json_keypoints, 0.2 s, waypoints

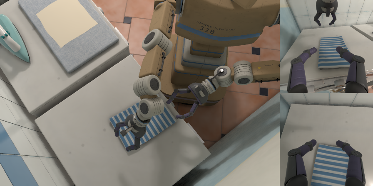R 691 -371 970, 48 -40 -78, -68 -74 -4, 55, tips 0 -36 146, 0 35 146. L 530 -182 969, 61 -74 -28, -77 -63 0, 54, tips 0 36 146, 0 -35 146. Camera 770 -274 1993, -27 -5 -96, -14 99 -2
{"right": {"points": [633.3, -322.6, 1063.4, 716.5, -343.1, 971.4, 665.9, -398.2, 968.3], "thumb": [0.0, -36.1, 145.9], "index": [0.0, 35.4, 146.4]}, "left": {"points": [457.1, -92.6, 1001.7, 501.5, -205.3, 968.4, 558.9, -158.4, 968.8], "thumb": [0.0, 35.6, 146.0], "index": [0.0, -35.1, 146.4]}}

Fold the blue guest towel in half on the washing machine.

{"right": {"points": [637.1, -319.8, 1064.4, 721.6, -340.5, 973.6, 671.2, -395.9, 970.3], "thumb": [0.0, -36.3, 145.9], "index": [0.0, 35.6, 146.4]}, "left": {"points": [459.9, -90.1, 1003.0, 504.2, -202.9, 969.9, 562.1, -155.5, 970.2], "thumb": [0.0, 35.8, 146.0], "index": [0.0, -35.9, 146.3]}}
